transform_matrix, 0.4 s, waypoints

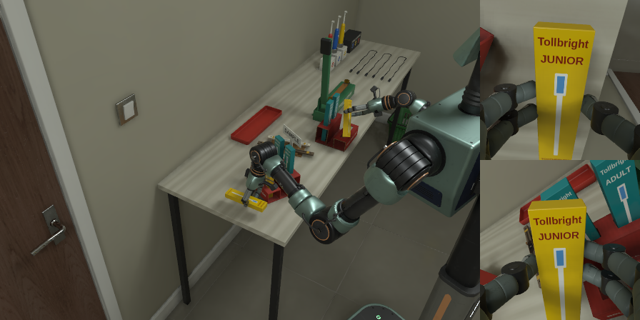R 624 -293 192, 78 41 -48, 16 -86 -48, 34, tips 0 -26 145, 12 26 146, -12 26 147. L 563 308 70, 19 7 -98, -37 93 0, 35, tips 0 25 145, 12 -26 146, -12 -26 146. Base. Camera -312 1031 1130, 63 -49 -61, -61 -79 0
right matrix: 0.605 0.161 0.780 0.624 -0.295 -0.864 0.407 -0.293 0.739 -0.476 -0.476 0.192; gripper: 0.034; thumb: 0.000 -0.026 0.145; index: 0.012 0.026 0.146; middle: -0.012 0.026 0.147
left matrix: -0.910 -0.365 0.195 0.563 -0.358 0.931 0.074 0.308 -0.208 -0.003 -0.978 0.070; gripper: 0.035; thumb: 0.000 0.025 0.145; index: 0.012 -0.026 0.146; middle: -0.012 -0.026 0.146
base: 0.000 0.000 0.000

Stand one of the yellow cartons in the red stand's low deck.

right matrix: 0.277 0.342 0.898 0.647 -0.023 -0.932 0.362 -0.355 0.961 -0.121 -0.250 0.207; gripper: 0.019; thumb: 0.000 -0.015 0.142; index: 0.012 0.017 0.144; middle: -0.012 0.017 0.144
left gripper: 0.020; thumb: 0.000 0.016 0.143; index: 0.012 -0.018 0.145; middle: -0.012 -0.019 0.145
